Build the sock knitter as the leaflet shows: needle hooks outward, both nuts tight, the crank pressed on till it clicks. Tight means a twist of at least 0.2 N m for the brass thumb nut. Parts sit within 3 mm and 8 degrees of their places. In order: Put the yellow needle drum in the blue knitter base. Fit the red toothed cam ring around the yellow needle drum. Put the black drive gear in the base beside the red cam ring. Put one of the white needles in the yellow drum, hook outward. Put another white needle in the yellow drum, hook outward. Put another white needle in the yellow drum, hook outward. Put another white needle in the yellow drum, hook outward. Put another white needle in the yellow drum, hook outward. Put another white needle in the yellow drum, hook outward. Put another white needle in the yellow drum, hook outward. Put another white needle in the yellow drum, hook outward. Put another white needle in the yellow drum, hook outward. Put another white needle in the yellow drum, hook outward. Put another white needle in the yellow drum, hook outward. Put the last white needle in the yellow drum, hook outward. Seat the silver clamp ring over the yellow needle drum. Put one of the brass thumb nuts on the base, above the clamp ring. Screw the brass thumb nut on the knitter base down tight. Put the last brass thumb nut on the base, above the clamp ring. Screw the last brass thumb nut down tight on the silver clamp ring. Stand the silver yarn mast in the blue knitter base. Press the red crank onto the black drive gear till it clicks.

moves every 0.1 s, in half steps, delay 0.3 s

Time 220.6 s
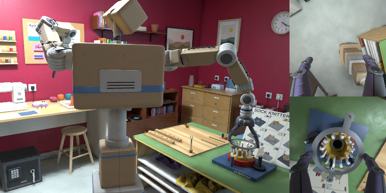C511 R637616549499600499422500562126t500426646i500572646e602502542 L372543639500600500597500525126t500575646i500426647e366471585

R499506497
R498506499
R498506499
R498506496
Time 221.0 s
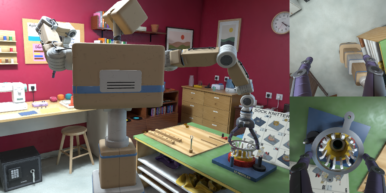C511 R637618549500600500422500562126t500426646i500572646e602504542 L372543638500600500597500525126t500575646i500426647e366471585

R499508494t500510502
R502510494t500505500i500485502
R502506497t500504500i500488501
Rt500503499i500487500
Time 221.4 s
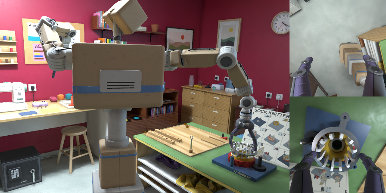C511 R636620550500600500422500562105t500438649i500560649e602506542 L372543639500600500597500525126t500575646i500426647e366471585

Rt500504499i500486500
R499498497500500500500t500505499i500484500
Rt500506499i500483500
Rt500505499i500483500
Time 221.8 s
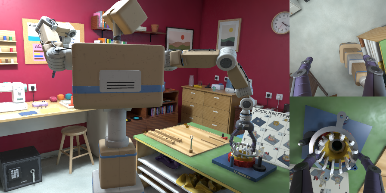C511 R636622550499600500422499562098t500444649i500558649e602507542 L372543639500600500597500525126t500575646i500426647e366471585

Rt500504499i500482500
Rt500503499
Ri500483500
hold
